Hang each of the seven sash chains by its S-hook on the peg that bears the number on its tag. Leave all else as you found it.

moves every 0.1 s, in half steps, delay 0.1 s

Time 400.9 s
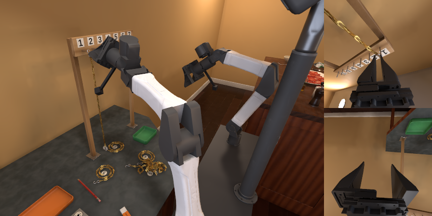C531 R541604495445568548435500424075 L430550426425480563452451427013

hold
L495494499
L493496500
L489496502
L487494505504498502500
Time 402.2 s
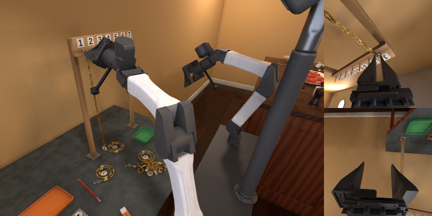C531 R541604495445568548435500424075 L425551428424479562453451426013

hold
hold
hold
hold
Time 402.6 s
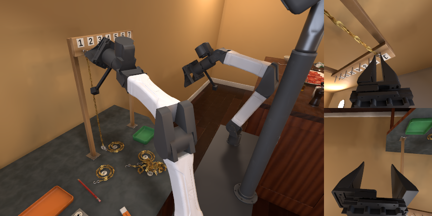C531 R541604495445568548435500424075 L425551428424479562453451426013

hold
hold
hold
hold
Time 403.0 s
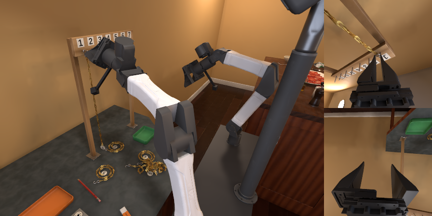C531 R541604495445568548435500424075 L425551428424479562453451426013

hold
hold
hold
hold
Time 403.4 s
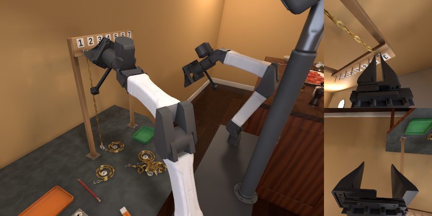C531 R541604495445568548435500424075 L425551428424479562453451426013

hold
hold
hold
hold
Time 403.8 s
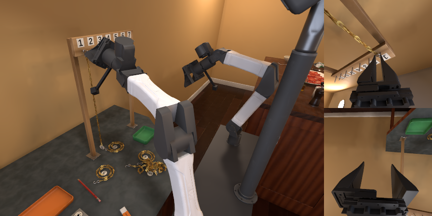C531 R541604495445568548435500424075 L425551428424479562453451426013

hold
hold
L496506500500500500519
hold
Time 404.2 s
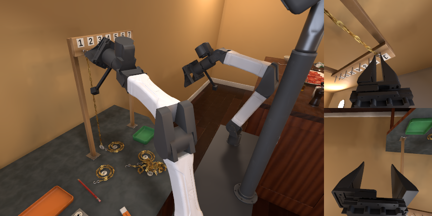C531 R541604495445568548435500424075 L425551428424479562453451426013

hold
hold
hold
hold
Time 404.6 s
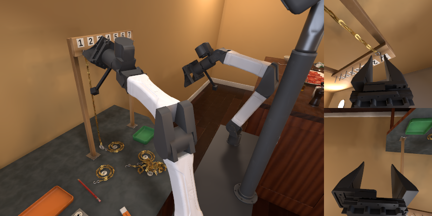C531 R541604495445568548435500424075 L425551428424479562453451426032

R497502499500498500494
R491508492499496498500 L499504498
R482516480499492498495 L502504496
R466530462496482498500 L509504488
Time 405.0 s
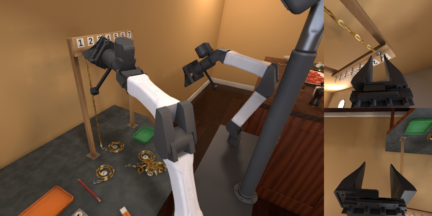C531 R540605494444568547436500423064 L425551428424479562453451426032

R452542445495474496494 L520502479499500498500
R436552428494468494500 L537500467496502498500
R423560418493464492494 L551502457494504494500
R416566410495462491500 L558512441491504489500
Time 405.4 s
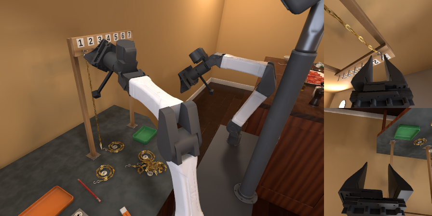C531 R531611485439571536449499414058 L428553425425481563452450428032

R415568408495462491495 L558524428488504484500
R415568404495462491500 L553544412486502476500
R416568405496464489494 L547558406487500469500
R418568406496468489500 L532570396486496464500
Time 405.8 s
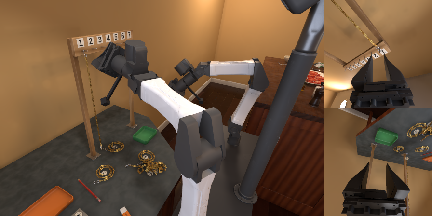C531 R514624467436575517473499404047 L439557411425493566445451432032

R416566405497470490494 L523576388488490459500
R413566405497470490500 L518580383489486458500
R413566405497472490495 L519578385493484456500
R413566405498474489500 L519578385496480456500
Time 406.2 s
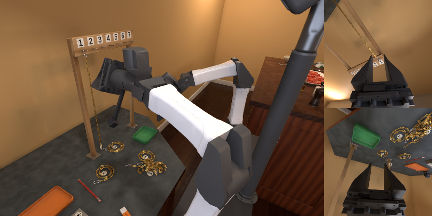C531 R498637449440580502494498400035 L444571390422518561438461432032

R415568404498476489494 L518576383497476455500
R414570402498476489500 L517576382499472454500
R420572405498478489500 L518576383501468453500
R429574412500482488500 L519578385504464454500
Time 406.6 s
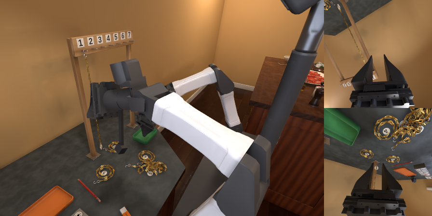C531 R480650431446584491510496401024 L447585367423542547440477423032

R440576424500486488500 L518572395506462458500
R453576439499488491500 L515560410508466465500
R471572457500492493500 L513546430507472473500
R486564476 L512532452505480481500
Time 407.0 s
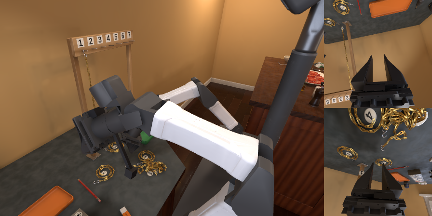C531 R466665415452587486520495402024 L449600345428563529459495409032

R493550488501498497500 L508518470505486488500
R499536494499498498500 L504510486
R499524498
hold
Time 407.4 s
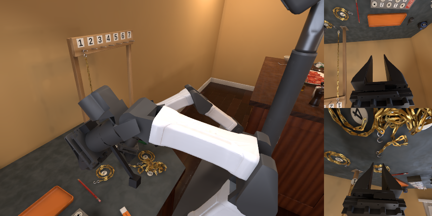C531 R465672413453587485521495402024 L450603340430568524467500406032

hold
hold
R508520507499510494500
R511528512499518491500
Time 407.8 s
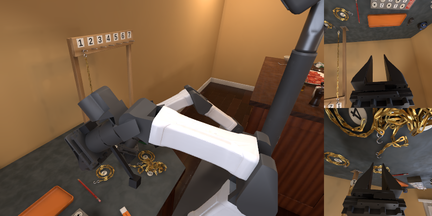C531 R465673413453587485521495402024 L450604339431568524467500406032

R509528508499518494500
R504524502501514497500
R501522502499512498500
R499518505500512500500
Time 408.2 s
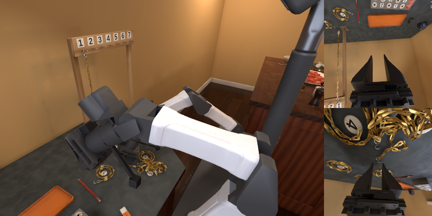C531 R466677413455588489511494401024 L450604339431568524467500406032

R502516499500508500500
R502516503502508499500
R501516502501506497500
R503516501501506497500
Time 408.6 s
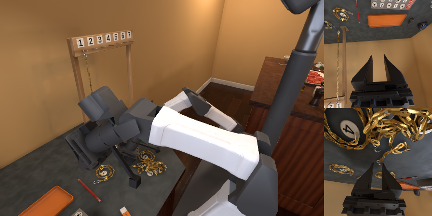C531 R466679414454588492505494400024 L450604339431568524467500406032

R503516498502506499500
R503514501
R505516501501502497500
R507514500
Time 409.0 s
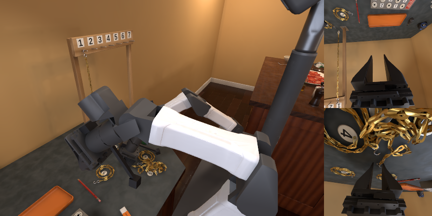C531 R466681414454589494501494400024 L450604339431568524467500406032

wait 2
R503498498501492497500
R498482497499486498500
R493478492499486498500
R489484493498490501500
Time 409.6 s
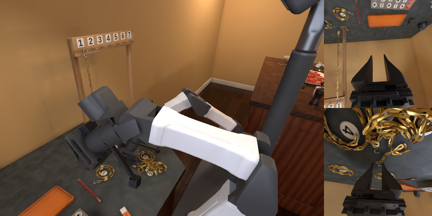C531 R466678414455589491508494401024 L450604339431568524467500406032

R491498496498498501500
R496510498500504500500
R500518500502508499500
R498518504500510500500
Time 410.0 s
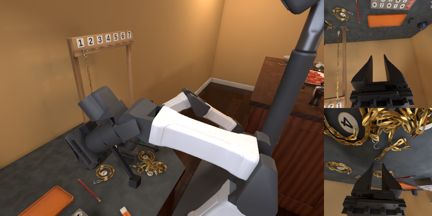C531 R465679413455589491507494400024 L450604339431568524467500406032

R498516501500508500500
R502516499500506500500
R504516502502506499500
R507518500501504497500
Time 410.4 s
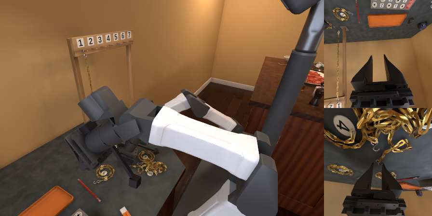C531 R464681413454588494502494400024 L450604339431568524467500406032

R504514500501502497500
R507514500
hold
hold
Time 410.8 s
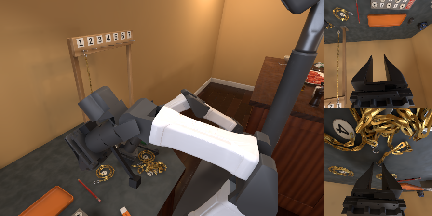C531 R464681414453588494502494400024 L450604339431568524467500406032

R506516499501500495486
hold
hold
R507514500501502497496
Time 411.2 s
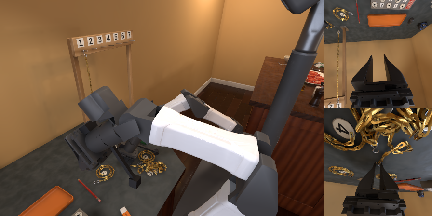C531 R464681414454589494502494400013 L450604339431568524467500406032

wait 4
R509510499
R509502499
R512488500501500497500
R511468498500500500500
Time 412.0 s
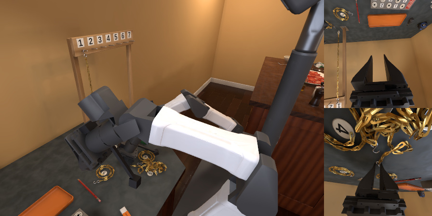C531 R465680414454589494501494400013 L450604339431568524467500406032

R511438496501500506500
R510412494502502515500
R514392492501502525500
R516386491500502532500
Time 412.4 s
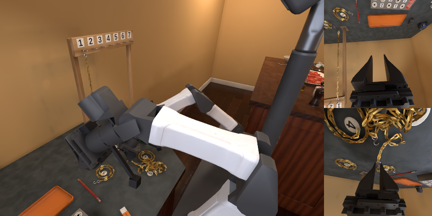C531 R467669413449586495501495400013 L450604339431568524467500406032

R518384492500504532500
R521388492500504532500
R526390492499504531500
R527388491497504532500
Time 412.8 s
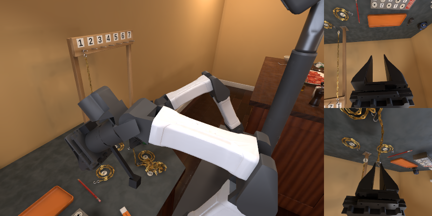C531 R471644411429571496500495400013 L450604339431568524467500406032

R525384491496504533500
R525380491497504534500
R526380492494506534500
R523382492494506534500
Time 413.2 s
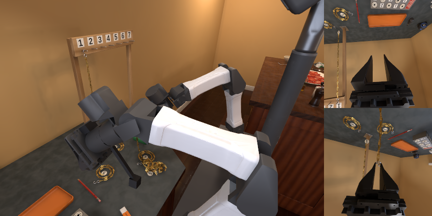C531 R475624409417556497499492400013 L450604339431568524467500406032

R519396493494504529500
R518412494493504525500
R514434496495504519500
R510454497496502514500
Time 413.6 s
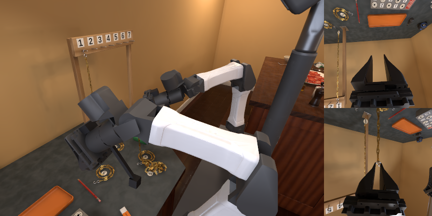C531 R479605408408539497498488401013 L450604339431568524467500406032

R504474500
hold
R501490497
hold
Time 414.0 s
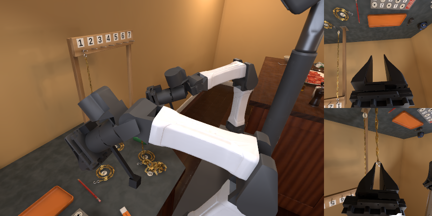C531 R480603408407537497498487401013 L450604339431568524467500406032

hold
hold
hold
hold
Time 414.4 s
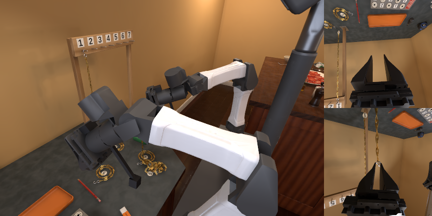C531 R480603408407537497498487401013 L450604339431568524467500406032

hold
hold
hold
hold
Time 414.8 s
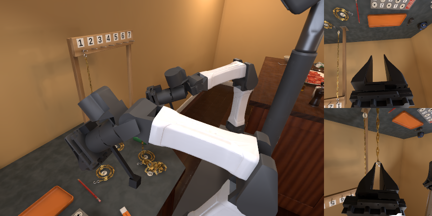C531 R480603408407537497498487401013 L450604339431568524467500406032

hold
hold
hold
hold
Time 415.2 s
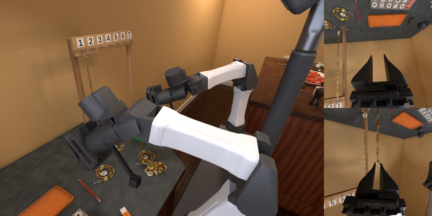C531 R480603408407537497498487401013 L450604339431568524467500406032

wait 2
R500482500499502505500
R500472500498502508500
R500454500497502511500
R500436500495504515500
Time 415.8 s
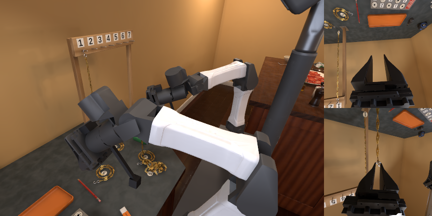C531 R480601408407535498497487401013 L450604339431568524467500406032

R498418501494504517500
R499408503493506520500
R499404503491506521500
R501404502491506521500
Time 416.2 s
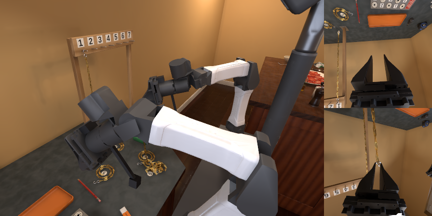C531 R479587408403526500496483402013 L450604339431568524467500406032

R501404502493506520500
R501402502493506520500
R499402503491504521500
R499406503490504519500
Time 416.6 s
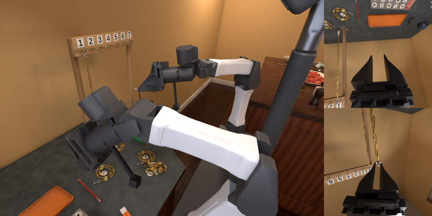C531 R479572409401516502494479402013 L450604339431568524467500406032

R499412498490504519500
R498414501492506518500
R499422503491506517500
R499428503493504516500
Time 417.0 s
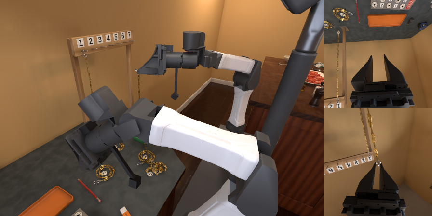C531 R479556409400504505494473404013 L450604339431568524467500406032

R501444502494504513500
R500462500
R500478500
hold
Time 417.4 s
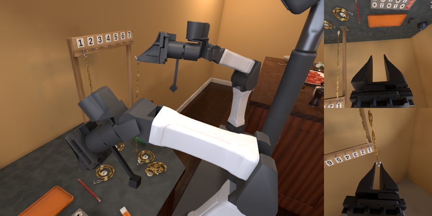C531 R479545410400497507494469405013 L450604339431568524467500406032

hold
hold
hold
hold
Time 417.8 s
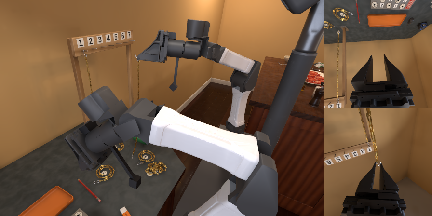C531 R479545410400497507494469405013 L450604339431568524467500406032

hold
hold
hold
hold
